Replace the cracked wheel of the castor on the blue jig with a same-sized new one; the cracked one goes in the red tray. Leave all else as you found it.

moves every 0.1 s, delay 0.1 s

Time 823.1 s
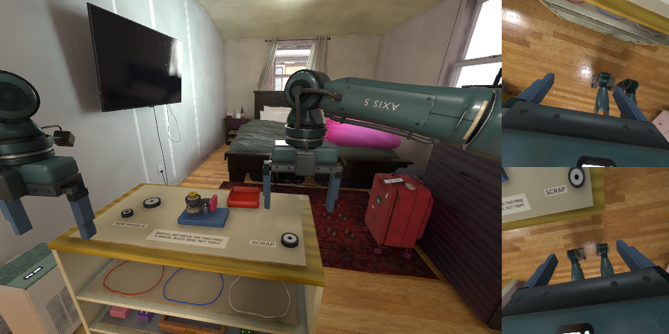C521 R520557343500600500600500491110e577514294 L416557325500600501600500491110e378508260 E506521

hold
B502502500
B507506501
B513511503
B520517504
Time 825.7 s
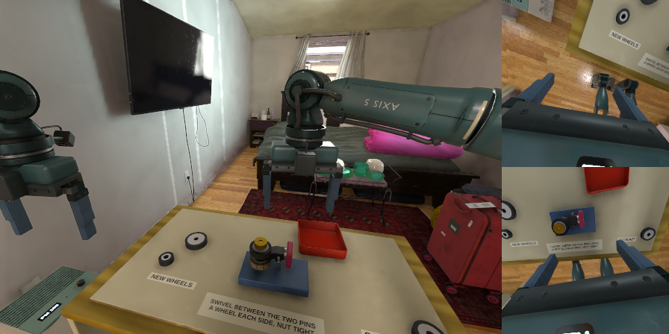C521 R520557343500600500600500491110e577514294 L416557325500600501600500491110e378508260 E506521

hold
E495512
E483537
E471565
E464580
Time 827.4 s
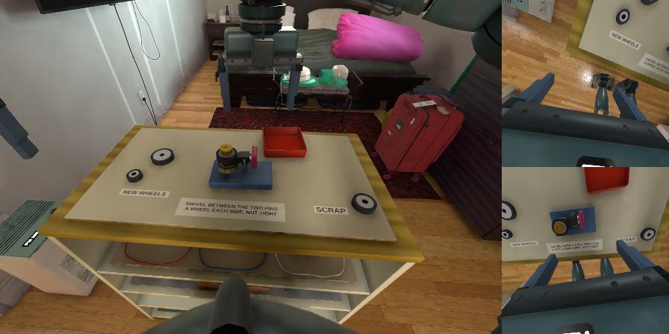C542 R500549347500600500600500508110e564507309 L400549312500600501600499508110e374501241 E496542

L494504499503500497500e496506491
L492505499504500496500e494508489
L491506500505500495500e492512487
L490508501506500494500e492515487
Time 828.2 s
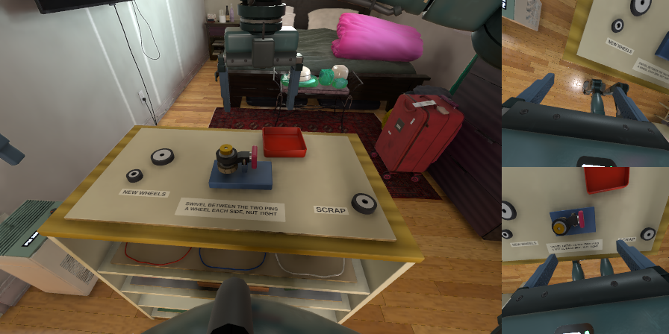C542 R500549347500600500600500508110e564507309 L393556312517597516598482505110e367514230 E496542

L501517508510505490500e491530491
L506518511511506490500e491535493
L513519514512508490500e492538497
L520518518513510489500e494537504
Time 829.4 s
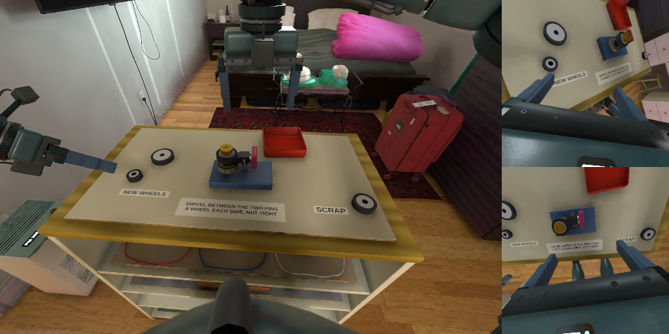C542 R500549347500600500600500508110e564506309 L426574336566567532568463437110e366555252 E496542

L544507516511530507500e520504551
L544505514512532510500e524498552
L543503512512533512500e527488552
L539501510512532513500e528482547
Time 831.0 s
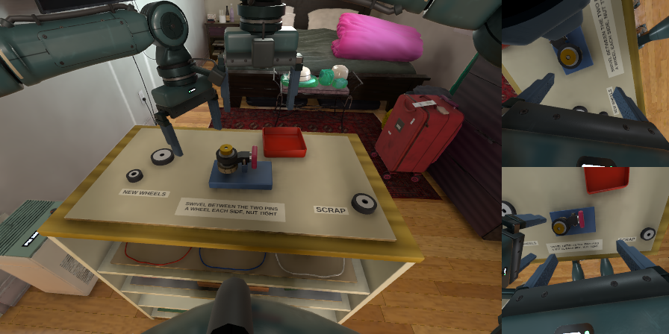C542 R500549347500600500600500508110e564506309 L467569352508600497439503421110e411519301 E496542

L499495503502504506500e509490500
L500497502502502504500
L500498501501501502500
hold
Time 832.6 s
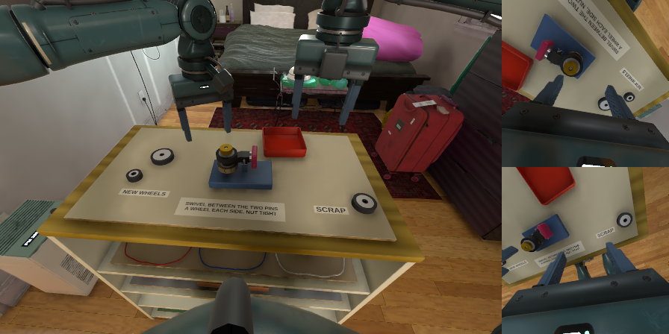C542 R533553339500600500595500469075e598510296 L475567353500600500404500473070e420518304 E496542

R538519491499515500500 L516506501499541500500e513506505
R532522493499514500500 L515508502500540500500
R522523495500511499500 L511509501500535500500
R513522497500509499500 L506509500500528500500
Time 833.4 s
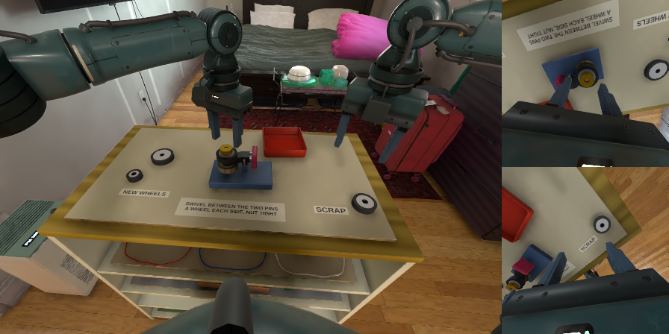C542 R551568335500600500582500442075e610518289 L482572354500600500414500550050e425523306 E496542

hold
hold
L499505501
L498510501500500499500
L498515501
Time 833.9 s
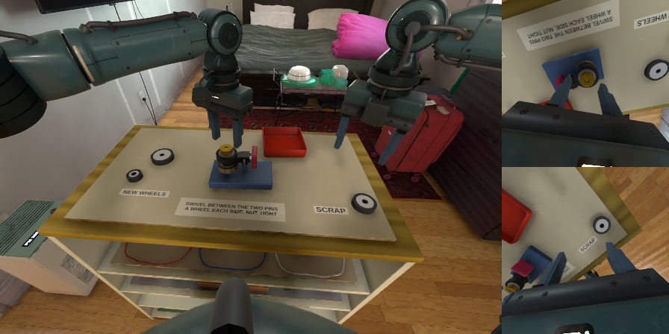C542 R551568335500600500582500442075e610518289 L482574354500600500413500550050e424524306 E496542

L498516501500499500500
L499513500e498503500
L500509500
hold
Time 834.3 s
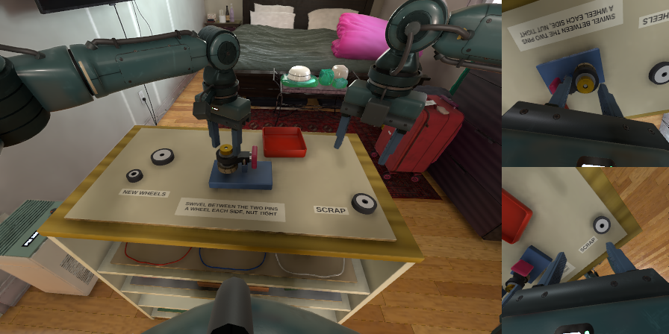C542 R551568335500600500582500442075e610518288 L481579354500600500413500549050e424526307 E496542

hold
L500500500500500500472
hold
hold
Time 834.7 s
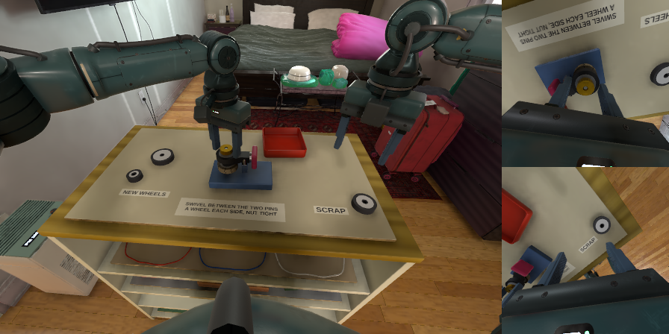C542 R551568335500600500582500442075e610518289 L481580354500600500413500549042e424527307 E496542

hold
hold
hold
hold
L500500500500500500490
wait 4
L500500500500477500500
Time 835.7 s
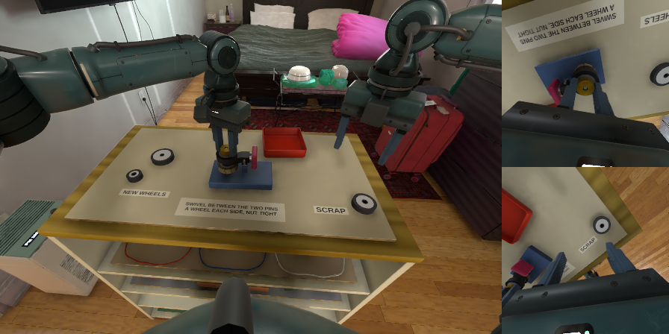C542 R551568335500600500582500442075e610518289 L481580354500600500413500549029e424527307 E496542

L500500500500455500500e501496499
L500500500501445500500
L500500500501444500500
L500500500501445500500e499494498
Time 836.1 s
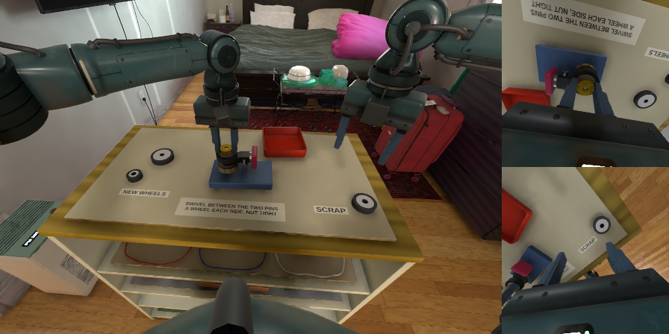C542 R551568335500600500582500442075e610518288 L481580354500600500401500489029e424525306 E496542

L500500500501444500500
L500500500501444500500e500493498
L500500500501445500500
L500500500501444500500e500493498
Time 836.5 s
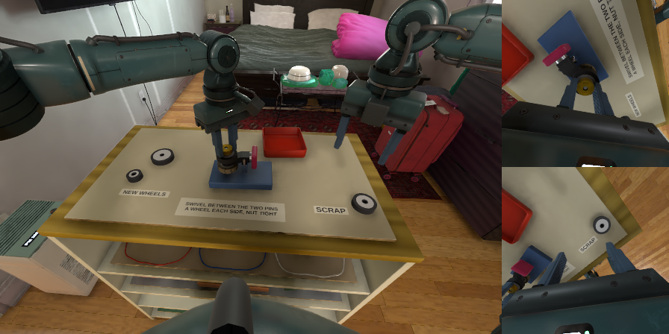C542 R551568335500600500582500442075e610518289 L481580354501600499440500420029e425523306 E496542

L500500500501444500500
L500500500501445501500
L500500500501445501500e502492498
L500500500501445501500
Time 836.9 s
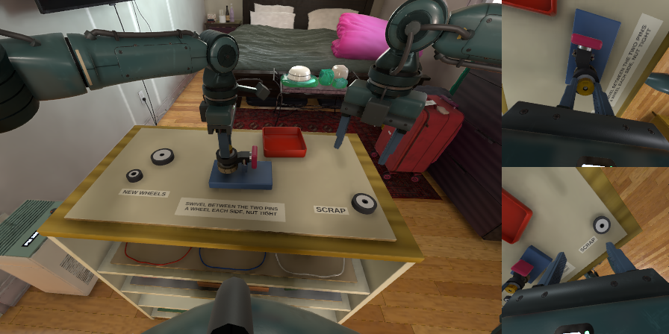C542 R551568335500600500582500442075e610518289 L481580354501600499518499402029e425520305 E496542

L500500500501444501500e503491498
L500500500501444501500
L500500500501444501500e504491498
L500501500501444502500
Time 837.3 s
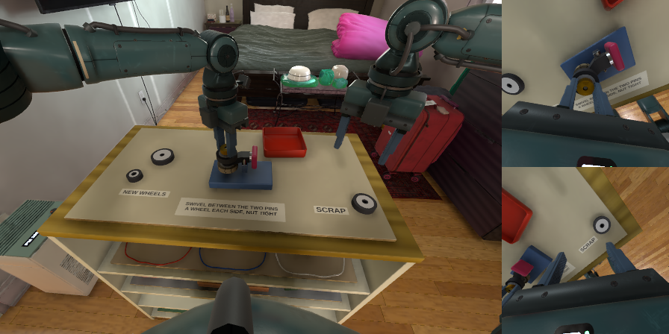C542 R551568335500600500582500442075e610518289 L482580354502600499584498447029e426517304 E496542

L499501500501445502500
R500500500 L499501500501445502500e506490498
L499501500501445502500
L499501500500444502500e507489497
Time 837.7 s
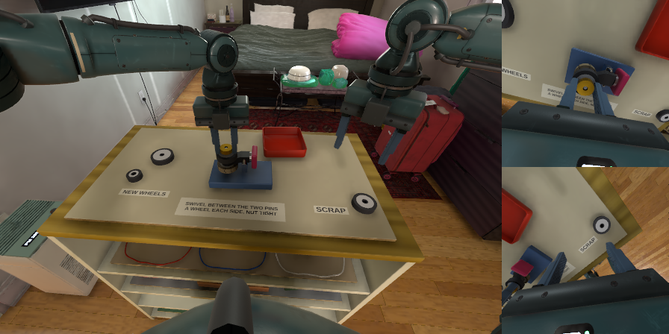C542 R551568335500600500582500442075e610518289 L482580354502600500597498525029e427514304 E496542

L499501500500444502500
L499501500500444502500
L499501500500444502500e508491497
L499501500500444501500
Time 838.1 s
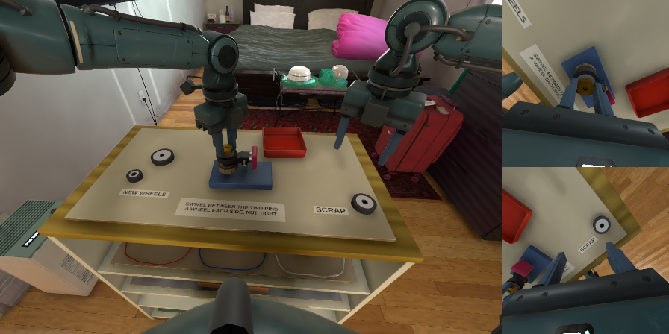C542 R551568335500600500582500442075e610518289 L482580354502600501548499588029e429510302 E496542

L498501499500447501500e509490497
L498501499499463501500
L498501499499480501510
L498501499499491501509
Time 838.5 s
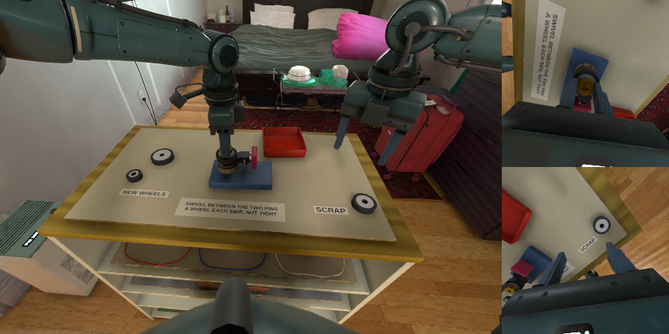C542 R551568335500600500582500442075e610518289 L482579354501600501486500599030e431507301 E496542

L500500500
hold
hold
hold
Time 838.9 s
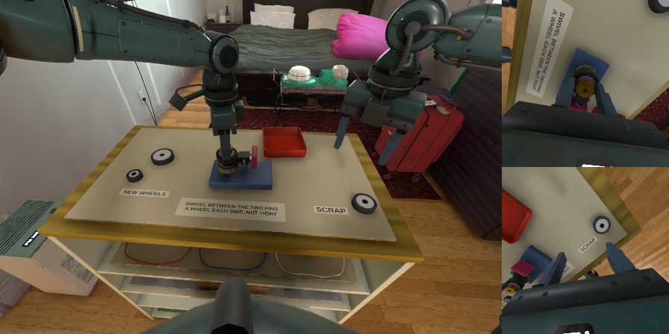C542 R551568335500600500582500442075e610518289 L481580354501600500481500598038e432507301 E496542

L501500500500524500500
L501500500500547500500e495506502
L500500500500556500500
L500499500499556500500
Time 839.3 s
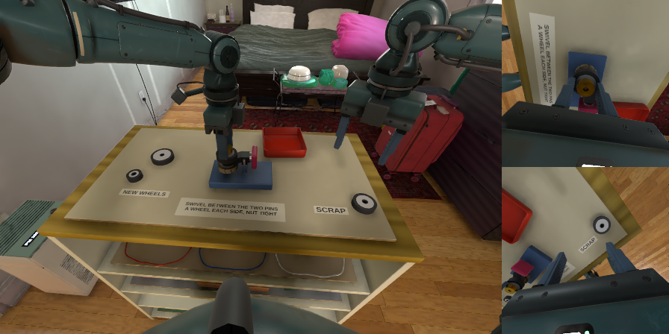C542 R551568335500600500582500442075e610518289 L482580354500600500534500594038e430509302 E496542

L500500500499556500500e494509503
L500500501499556500500
L500500500499557500500e496508502
L500500500499556499500
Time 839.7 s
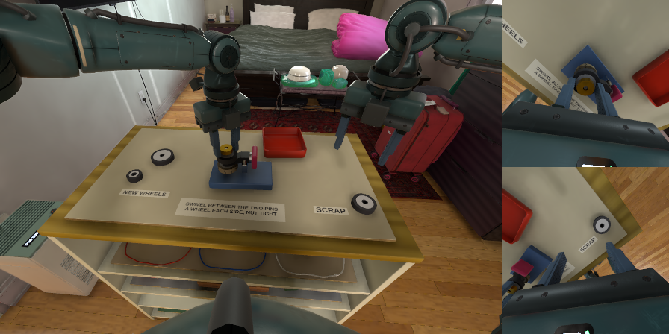C542 R551568335500600500582500442075e610518289 L481580354500600500593500538038e428514304 E496542

L500500500500556499500e496507502
Re499496499 L500500500500556500500
L501500500500557500500
L500500500499557500500
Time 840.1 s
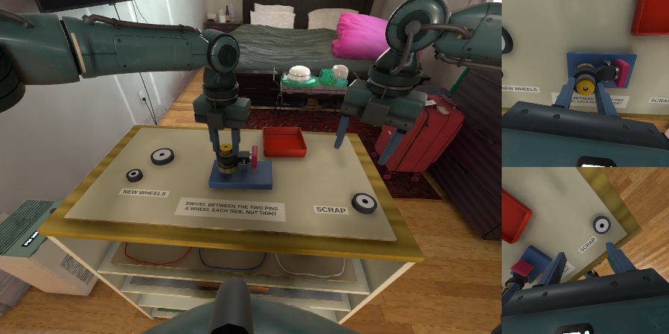C542 R551568335500600500582500442075e610517288 L482579354501600500590500457038e426517304 E496542

L500500500499556500500e498507502
L500500500500556500500
L500500500500556500500
L500500500500556500500e499506502
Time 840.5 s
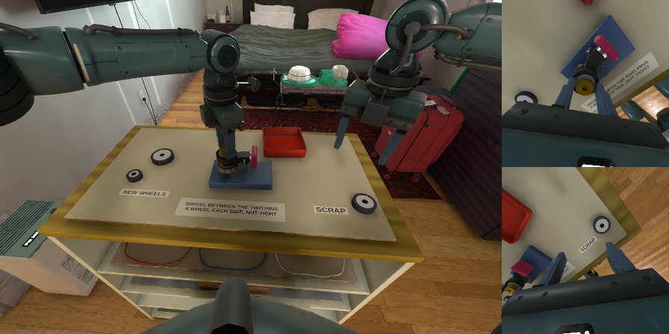C542 R551568335500600500582500442075e610517288 L481580354501600500529500404038e425520305 E496542

L500500501500556500500
L501500500500557500500e500503501
L500500500499556501500
L500500500499557501500
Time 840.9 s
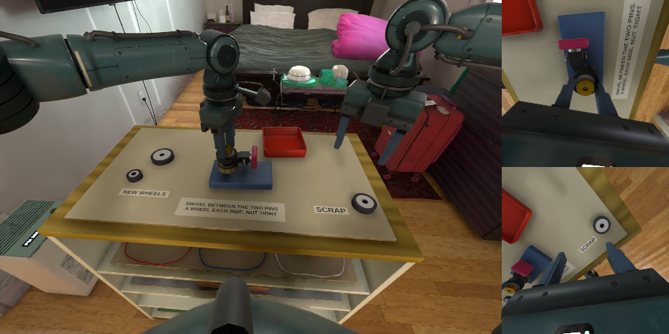C542 R551568335500600500582500442075e610517288 L481580354500600500449500414038e425522306 E496542

L500500500500557500500e499506502
L500500500500557499500
L501499500500557500500
L500501500499556500500e500505501
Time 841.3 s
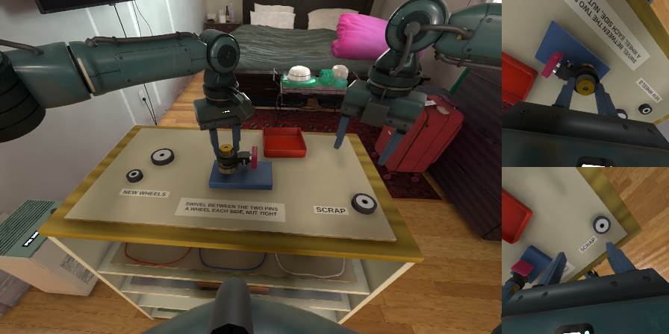C542 R551568335500600500582500442075e610517288 L482580354500600500402501480038e424526306 E496542

L500500500499556500500
L500500500500552500500e499502500
L500500500500533500500
L500500500500512500500
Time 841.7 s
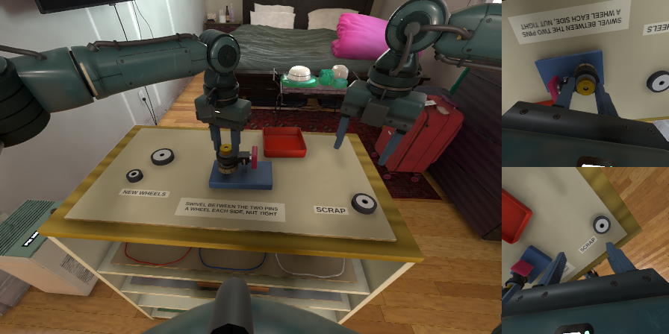C542 R551568335500600500582500442075e610517288 L481580354500600500412500548038e424526307 E496542

hold
L500500500500500500487
hold
hold
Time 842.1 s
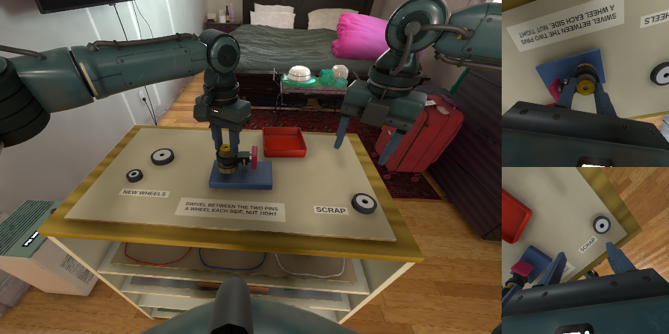C542 R551568335500600500582500442075e610517288 L481580354500600500413500549030e424526307 E496542

hold
L501500500500496500500
L501500500500477500494
L501500500500457500500e501496499
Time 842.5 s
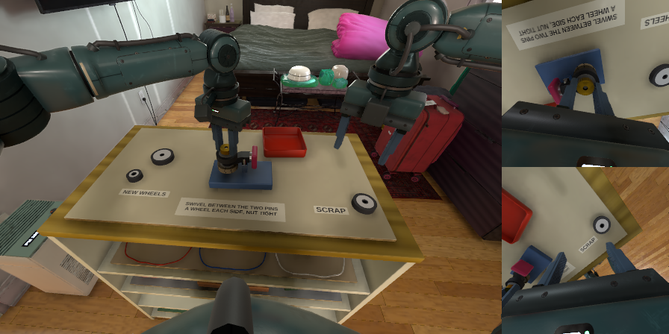C542 R551568335500600500582500442075e610517288 L481580354500600500407500537029e424526307 E496542

L501500500501447500500
L501500500501444500500
L501500500501445500500e501494499
L501500500501444500500
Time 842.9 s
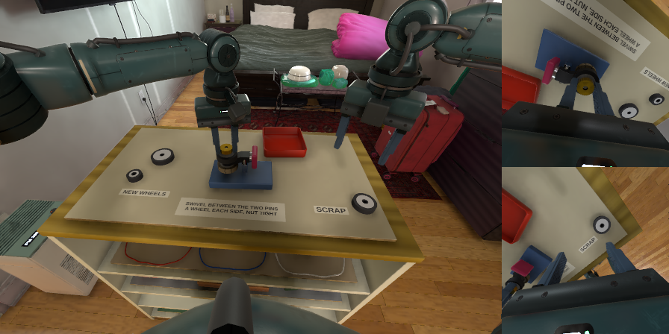C542 R551568335500600500582500442075e610517288 L481580354500600500409500459029e424524306 E496542

L501500500501444500500e502493499
L501500500501444500500
L501500500501444500500e502494499
L501500500501445500500
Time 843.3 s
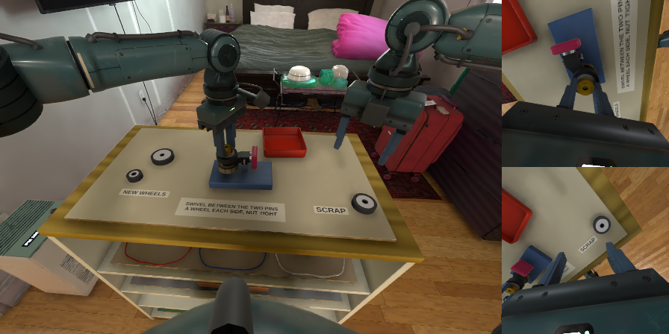C542 R551568335500600500582500442075e610517288 L481579354500600500468500405029e425522306 E496542

L501500500501445500500e501493498
L501500500501445500500
L501500500501445500500e502492498
L501500500502445500500
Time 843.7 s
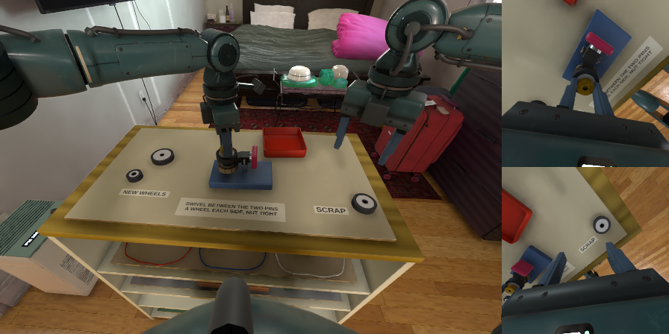C542 R551568335500600500582500442075e610517288 L482579354501600499547499412029e426519305 E496542

L501501501502445501500
L501500501501444501500e504492498
L501501501501444501500
L501501501501445501500e504491497
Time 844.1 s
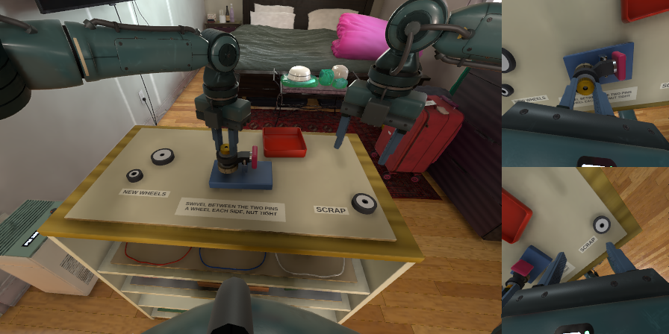C542 R551568335500600500582500442075e610517288 L482579354501600499597499474029e426517305 E496542

L500501501501445501500
L500501501501444501500e505490497
L500501501501444501500
L500501501501445501500
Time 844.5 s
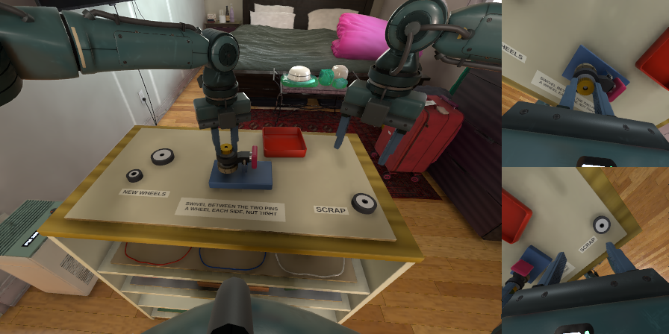C542 R551568335500600500582500442075e610517288 L482579354501600500585499553029e428513304 E496542

L500501501501444501500e507490497
L500501501501444501500
L500501500501444501500
L500501500500447501500e508490496
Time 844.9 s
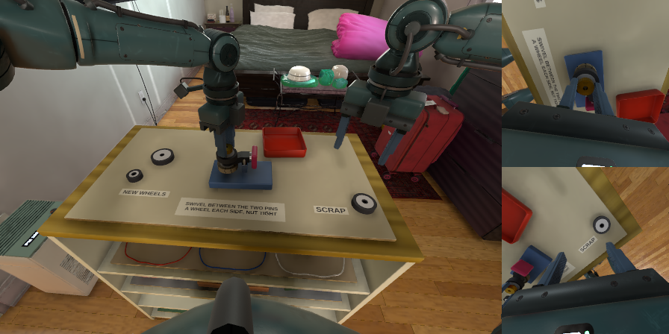C542 R551568335500600500582500442075e610517288 L482579354501600500519500598029e430509302 E496542

L500501500500462501500
L500501500501479501510
L500501500500492500509
L499500500500498500500
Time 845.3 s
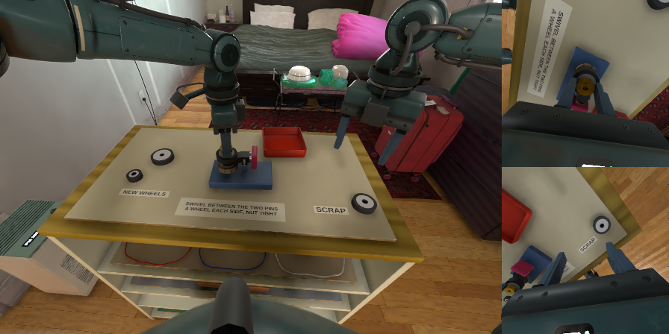C542 R551568335500600500582500442075e610517288 L482579354501600500481500598038e432507301 E496542

hold
hold
hold
L500500500500523500500
L501500500500546500500
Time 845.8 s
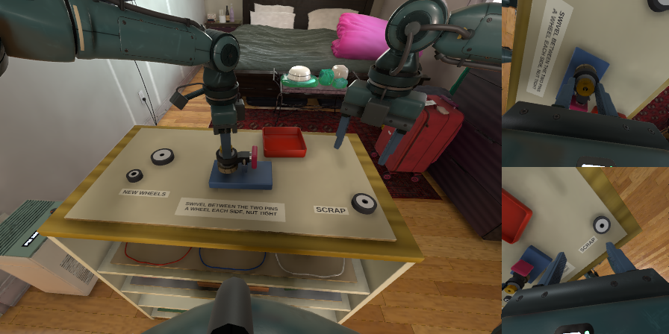C542 R551568335500600500582500442075e610517288 L482579354500600500484500599038e431508302 E496542

L500501500499556500500e495509504
L500500501499556500500
L500500501499557500500
L500500500500556500500e495508502
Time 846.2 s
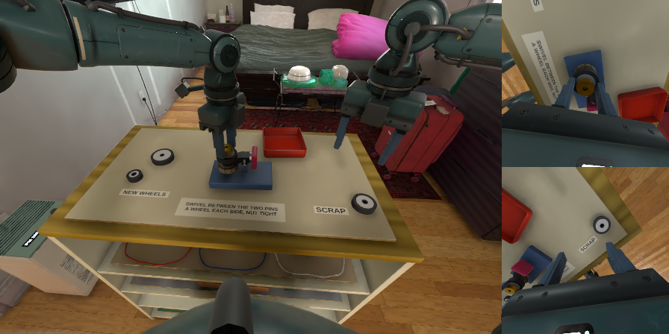C542 R551568335500600500582500442075e610517288 L482580355500600500561500579038e429512303 E496542

L500500500500556500500
L501499500499556500500e496507501
L500500500499557500500
L500500500499557500500e497507502
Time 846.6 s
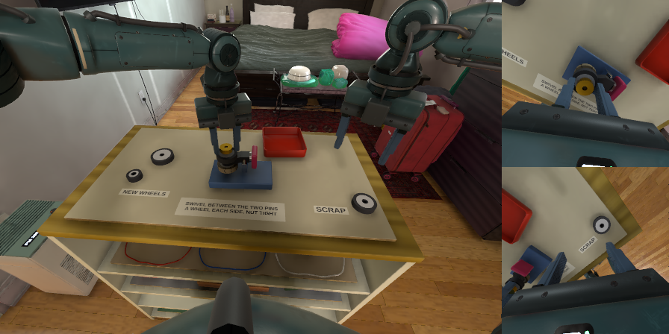C542 R551568335500600500582500442075e610517288 L482579354500600500600500509038e427515304 E496542

L500500500499557500500
L500500500499557500500
L500501500499556500500e497507501
L500500500500556500500
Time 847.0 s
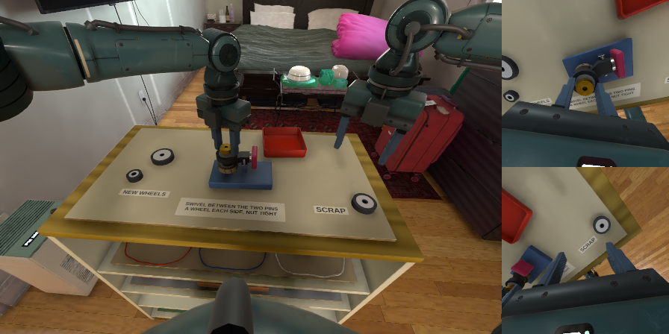C542 R551568335500600500582500442075e610517288 L482579354500600500573500431038e426519305 E496542

L500500500500556500500e498505501
L500500500499556500500
L500500500499557500500e499505501
L500500500499557500500
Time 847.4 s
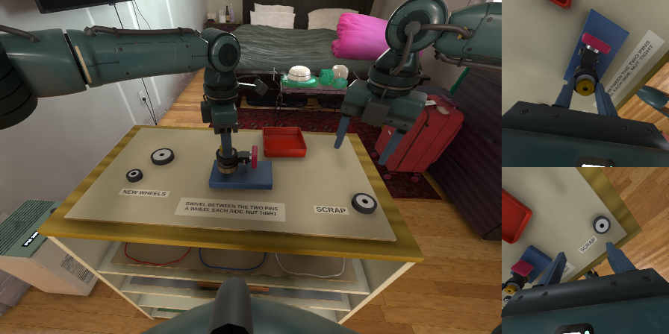C542 R551568335500600500582500442075e610517288 L482579354500600500499500400038e425521306 E496542

L500500500500557500500
L500500500500556500500e498505501
L500500500500557500500
L501500500500557500500e498503500
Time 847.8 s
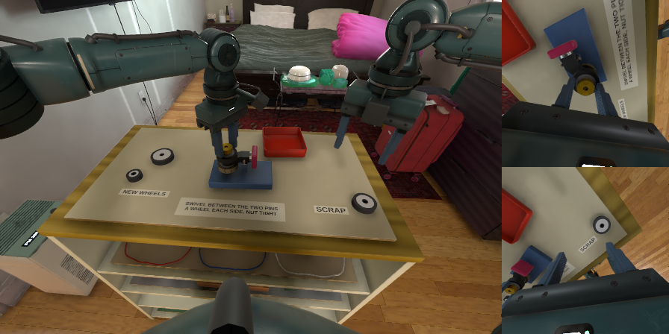C542 R551568335500600500582500442075e610517288 L481579354500600500425500434038e424524306 E496542

L500501500499556500500
L500500500499556500500
L500500500499556500500e500505501
L500500500500553500500
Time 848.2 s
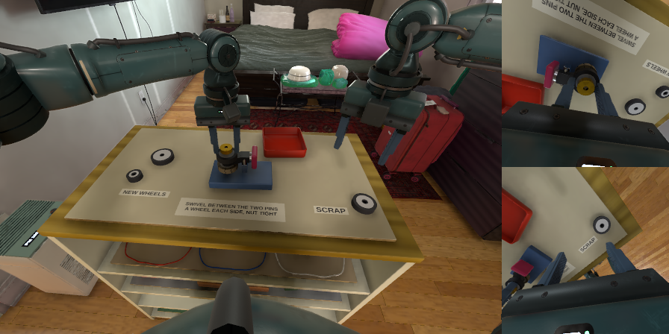C542 R551568335500600500582500442075e610517288 L482580354501600500401501511038e424526307 E496542

L500500500500534500500
hold
L500500500500502500500
L500500500500500500487
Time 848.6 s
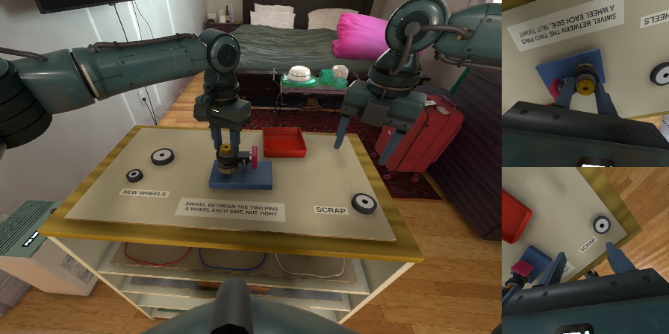C542 R551568335500600500582500442075e610517288 L481580354500600500413500549038e424527307 E496542

hold
hold
hold
hold
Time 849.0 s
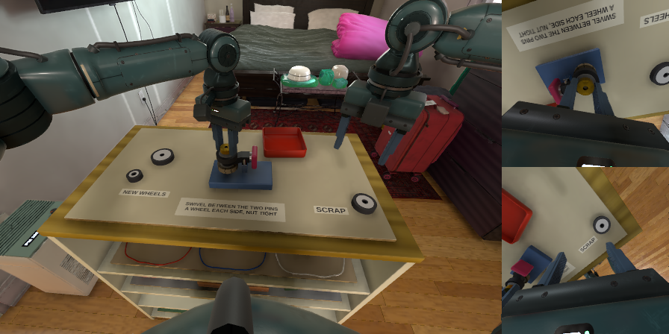C542 R551568335500600500582500442075e610517288 L481580354500600500413500549029e424527307 E496542

L500500500500500500495
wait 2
L500499500500489500500
L500498500500471500500
L501497500501458500500
L501496500501454500500
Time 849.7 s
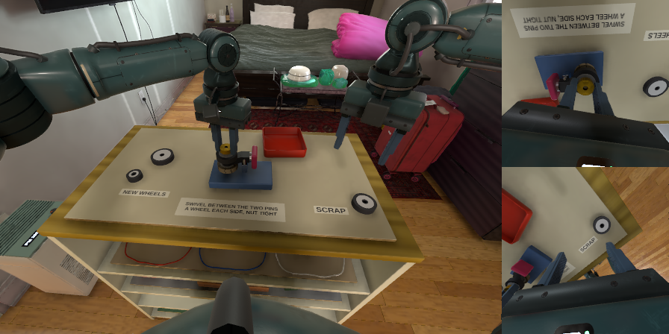C542 R551568335500600500582500442075e610517288 L481579354500600500401500515029e424527307 E496542

L501497500501453500500
L501497500501453500500
L501497500501453500500
L501497500501454500500
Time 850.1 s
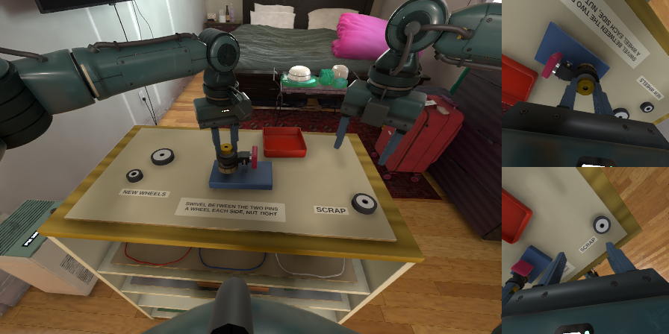C542 R551568335500600500582500442075e610517288 L481579354501600499414500448029e424527307 E496542

L501497500501454500500
L501498500501453500500
L502498500501453501500
L502498500501453501500
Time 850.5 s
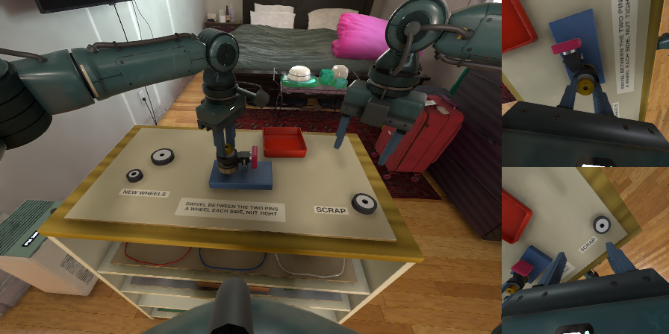C542 R551568335500600500582500442075e610517288 L481579354501600499467499406029e424527307 E496542

L502497500501453500500
L502497501501453500500
L502498501501453500500
L502498501502453500500
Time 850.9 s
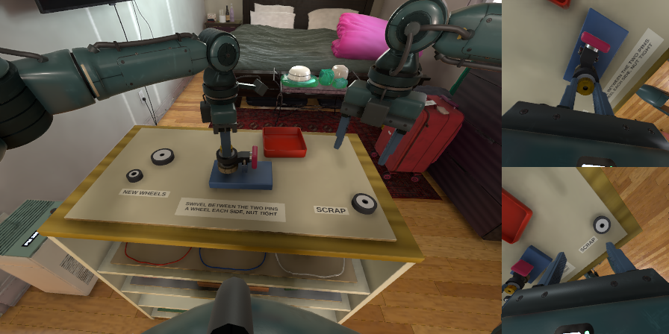C542 R551568335500600500582500442075e610517288 L481579354501600499535499406029e424527307 E496542

L502498501502453500500
L502497501502454500500
L502497501502454501500
L502497501502453501500
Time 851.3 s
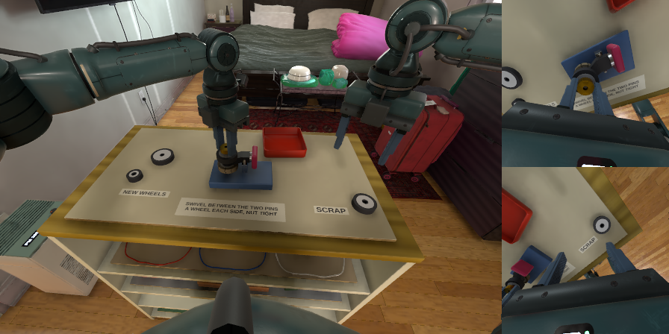C542 R551568335500600500582500442075e610517288 L481579354501600499587499450029e424527307 E496542

L502498502502453501500
L502497502502453500500
L502497502502453501500
L502497502501453501500
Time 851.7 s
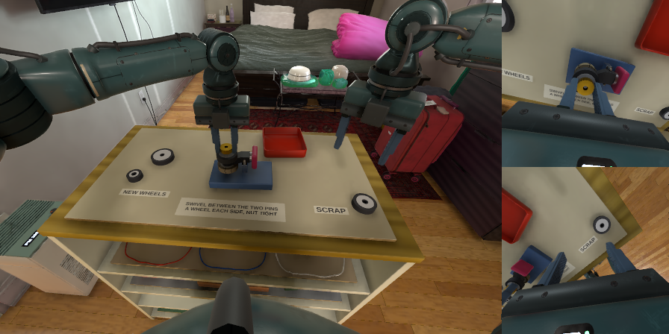C542 R551568335500600500582500442075e610517288 L482579354501600499598499518029e424527307 E496542

L501498502501453501500
L501498502502453501500
L501497501501453501500
L501497501501453501500
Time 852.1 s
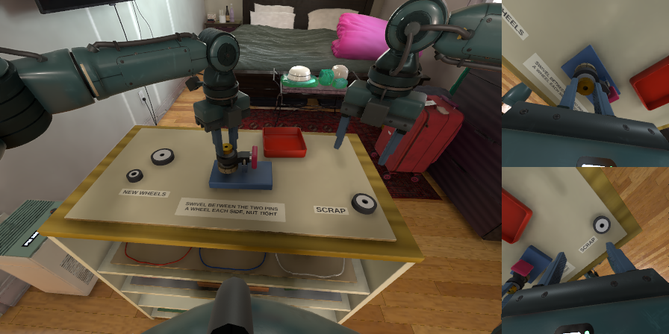C542 R551568335500600500582500442075e610517288 L482579354501600499564500577029e424527307 E496542

L501498501501453501500
L501498501501454500500
L501497501501453500500
L501497501501460501500
